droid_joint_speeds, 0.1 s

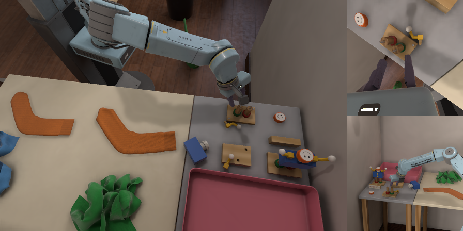R joints 43 65 59 76 120 -58 78, 744 -178 101, 42 -11 -90, -51 -85 -13, 42. Torso joints 460. Camera 713 -565 701, -22 38 -90, 91 40 -5

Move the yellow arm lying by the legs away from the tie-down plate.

[-0.17, 0.01, -0.22, -0.45, 0.81, -0.45, 1.21, 0.42, -0.002]
